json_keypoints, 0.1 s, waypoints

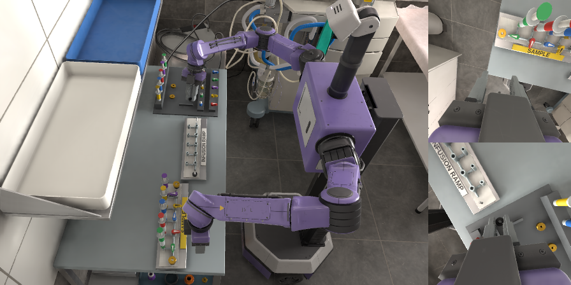R 558 -259 93, 13 35 -93, 94 -33 0, 19. L 500 440 163, 0 0 -100, 5 -100 0, 50. Camera 496 864 1159, -3 -63 -78, -100 0 4
{"right": {"points": [543.4, -301.3, 204.1, 540.3, -252.6, 92.7, 576.6, -265.3, 92.8]}, "left": {"points": [499.8, 439.6, 282.6, 501.9, 404.9, 162.6, 498.6, 474.7, 162.7]}}

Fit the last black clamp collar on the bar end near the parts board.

{"right": {"points": [529.7, -251.4, 210.0, 526.1, -205.5, 98.8, 545.9, -208.3, 98.8]}, "left": {"points": [499.6, 438.9, 282.0, 501.8, 404.2, 162.0, 498.4, 474.0, 162.1]}}
